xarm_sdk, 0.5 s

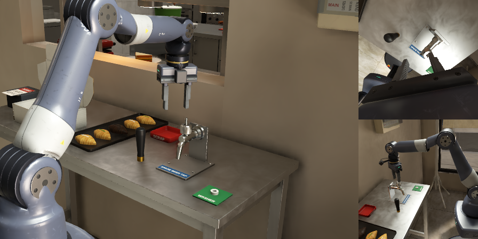R 588 -68 202, 0 1 -100, 71 -71 -1, 54. Base. Camera -499 -627 576, 85 42 -33, 46 -89 3
arm.set_servo_cartesian([588.2, -68.3, 201.8, -179.5, -0.5, 45.0])
arm.set_gripper_position(418)
base.move(0.0, 0.0, 0.0)

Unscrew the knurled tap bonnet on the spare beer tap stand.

arm.set_servo_cartesian([594.1, -101.9, 170.0, -179.8, -0.3, 1.5])
base.move(0.0, -0.1, 0.0)
